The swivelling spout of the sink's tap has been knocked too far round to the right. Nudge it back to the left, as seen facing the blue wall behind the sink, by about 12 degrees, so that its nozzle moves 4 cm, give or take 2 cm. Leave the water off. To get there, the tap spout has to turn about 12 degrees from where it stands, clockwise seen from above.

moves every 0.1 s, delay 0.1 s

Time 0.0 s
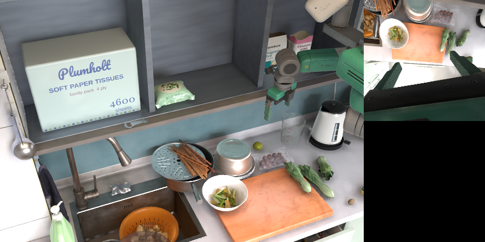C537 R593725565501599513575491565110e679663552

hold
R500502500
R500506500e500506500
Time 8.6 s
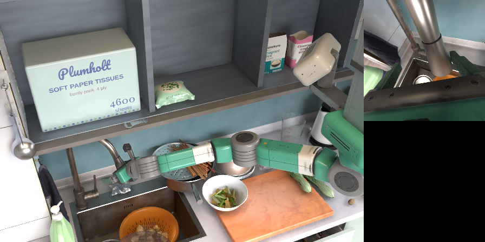C537 R437778539436558550561500579110e558733521

R539495484e526499534
R543493477
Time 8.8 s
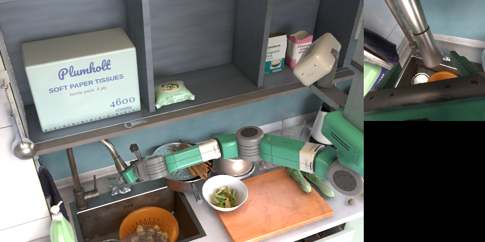C537 R444777538436558550561500579110e563733529

R542490474
R536489475
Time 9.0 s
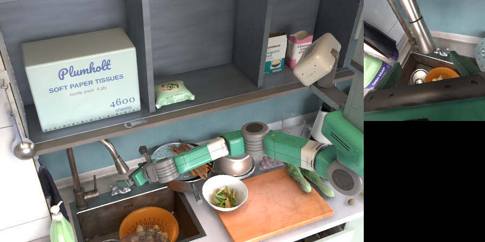C537 R451776534436558550561500579110e569733535

R529489479
R517492487
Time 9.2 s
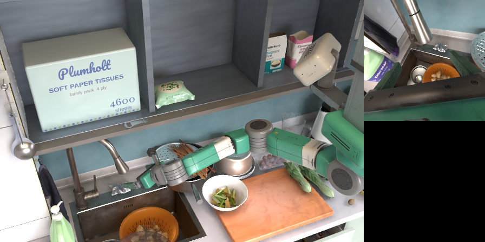C537 R460773528435558550561500579110e573733539

hold
hold
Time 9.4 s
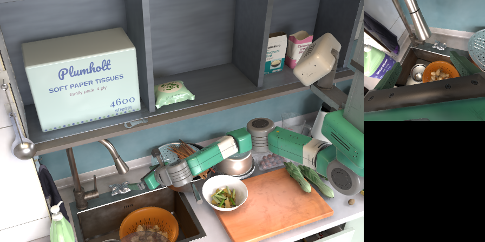C537 R463772525436558550561500579110e575732541

hold
hold
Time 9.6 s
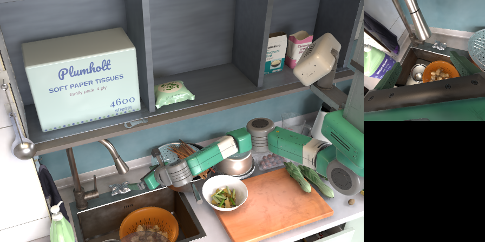C537 R463772525436558550561500579110e575732541

hold
hold
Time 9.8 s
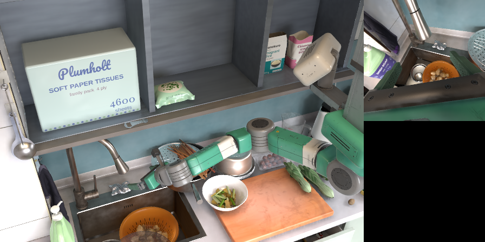C537 R463772525436558550561500579110e575732541

hold
hold
